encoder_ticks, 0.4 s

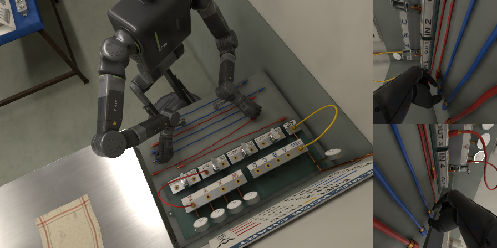R joints 68 53 -122 122 23 -111 95, 280 -385 22, -29 -66 -69, 92 -40 0, 10, tips 15 29 124, 15 65 126, 6 43 75, -10 40 66, -21 39 60. L joints 28 14 -57 94 -23 -83 16, 494 110 20, 29 65 -70, -91 41 0, 10, tips 15 -29 125, 15 -65 126, 6 -44 74, -10 -40 66, -21 -39 60. Torso joints 391. Base. Camera 595 -443 1076, -29 24 -93, 76 65 -7
2822,2655,664,3441,2307,788,3125,10,15,29,124,15,65,126,6,43,75,-10,40,66,-21,39,60,2371,2205,1395,3115,1785,1100,2233,10,15,-29,125,15,-65,126,6,-44,74,-10,-40,66,-21,-39,60,391,0,0,2048

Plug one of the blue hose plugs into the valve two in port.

2809,2648,663,3424,2300,799,3131,10,15,29,124,14,65,126,6,43,75,-10,40,67,-21,39,60,2366,2203,1392,3100,1778,1114,2243,10,15,-29,125,15,-65,126,6,-44,74,-10,-41,66,-21,-39,60,391,0,0,2048
